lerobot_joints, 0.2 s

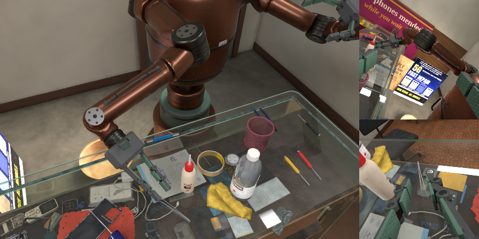R joints 103 13 124 88 -43 -95 68, 701 -433 58, 74 40 -54, 47 -88 0, 30. L joints 46 54 -5 91 -41 79 -35, 518 175 377, -7 -100 -7, -95 4 32, 138. Torso joints 363. Camera 1122 -583 814, -62 31 -72, 42 91 3
{"right_j1.pos": 102.6, "right_j2.pos": 13.4, "right_j3.pos": 123.7, "right_j4.pos": 87.6, "right_j5.pos": -42.9, "right_j6.pos": -94.8, "right_j7.pos": 68.2, "right_grip.pos": 22, "left_j1.pos": 45.7, "left_j2.pos": 54.1, "left_j3.pos": -5.2, "left_j4.pos": 91.3, "left_j5.pos": -41.0, "left_j6.pos": 79.0, "left_j7.pos": -34.8, "left_grip.pos": 100, "t1.pos": 362.7}

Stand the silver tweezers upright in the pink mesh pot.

{"right_j1.pos": 101.1, "right_j2.pos": 12.6, "right_j3.pos": 124.4, "right_j4.pos": 85.7, "right_j5.pos": -41.6, "right_j6.pos": -92.6, "right_j7.pos": 68.5, "right_grip.pos": 19, "left_j1.pos": 45.7, "left_j2.pos": 54.1, "left_j3.pos": -5.2, "left_j4.pos": 91.4, "left_j5.pos": -40.9, "left_j6.pos": 79.0, "left_j7.pos": -34.8, "left_grip.pos": 100, "t1.pos": 362.7}
